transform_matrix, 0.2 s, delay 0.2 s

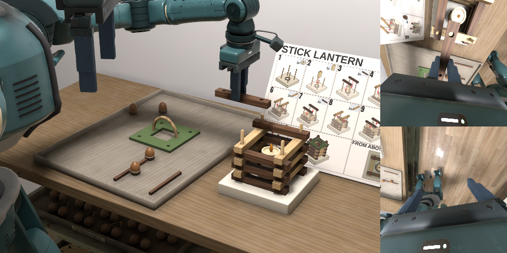R 312 -279 506, 0 0 -100, 0 -100 0, 110. L 494 327 213, -1 1 -100, -48 -88 -1, 19. Base. Camera 500 -1050 799, -8 89 -44, 100 8 -1
right matrix: 1.000 0.000 0.000 0.312 0.000 -1.000 -0.001 -0.279 0.000 0.001 -1.000 0.506; gripper: 0.110
left matrix: 0.879 -0.477 -0.009 0.494 -0.477 -0.879 0.012 0.327 -0.014 -0.006 -1.000 0.213; gripper: 0.019
base: 0.000 0.000 0.000

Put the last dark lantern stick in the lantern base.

right matrix: 1.000 0.000 0.000 0.312 0.000 -1.000 0.000 -0.279 0.000 0.000 -1.000 0.506
left matrix: 0.883 -0.470 -0.009 0.520 -0.470 -0.883 0.003 0.233 -0.009 0.002 -1.000 0.205; gripper: 0.000
